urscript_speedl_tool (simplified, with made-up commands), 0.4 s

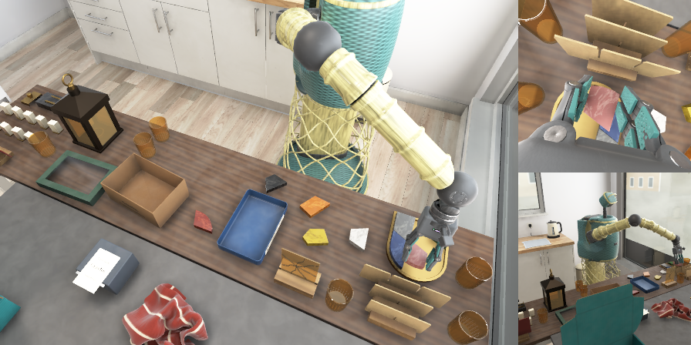R 420 899 410, -17 93 -31, -89 -1 45, 51. Base. Camera 1002, -2 78 62, 100 2 0

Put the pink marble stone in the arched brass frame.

speedl(in_tool([-0.028, -0.026, 0.047, 0.00, 0.00, 0.00]), a=5)
rq_move(160)
set_base([0.000, 0.000, 0.000])
